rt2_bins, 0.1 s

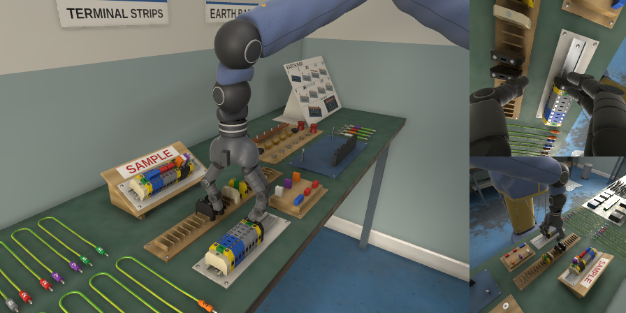R 614 -165 61, -6 0 -100, -95 -29 5, 72, tips 0 -47 177, 15 45 178, -15 48 175. Camera 203 308 473, 60 -68 -41, -75 -66 1

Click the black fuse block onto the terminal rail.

0 128 128 132 128 128 128 121 128 126 128 128 130 128 128 130 128
